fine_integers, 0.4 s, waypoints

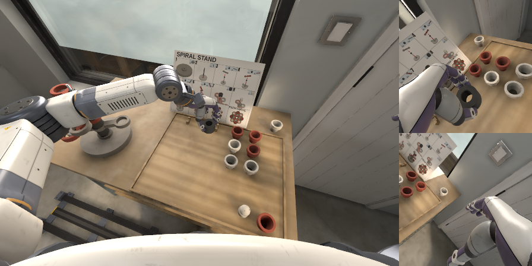R 304 -450 349, 0 0 -100, 100 0 0, 96, tips 15 -12 123, 21 106 124, 4 106 125, -13 107 122, -28 104 102. L 496 -35 172, -19 -17 -97, -67 75 0, 40, tips 15 -17 124, 24 -72 125, 6 -72 125, -10 -42 56, -22 -42 51. Base. Head 0 52. Camera 125 0 593, 62 0 -79, 0 -100 0
30400,-44982,34898,-22209,-22211,-16,9600,1493,-1202,12307,2112,10564,12424,394,10632,12533,-1255,10668,12163,-2809,10437,10222,49612,-3503,17183,10347,-27077,1282,3980,1525,-1729,12443,2382,-7208,12542,633,-7210,12531,-1002,-4241,5598,-2194,-4206,5079,0,0,0,5,9077

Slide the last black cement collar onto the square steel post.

30397,-45007,34887,-22216,-22211,8,9600,1492,-1200,12307,2112,10562,12425,393,10631,12533,-1256,10666,12164,-2809,10436,10223,52316,10933,22383,10329,-26999,1234,2501,1823,-5328,11336,2143,-5330,12047,592,-5441,11932,-1054,-4198,5658,-2157,-4207,5066,11,12,0,3,9076
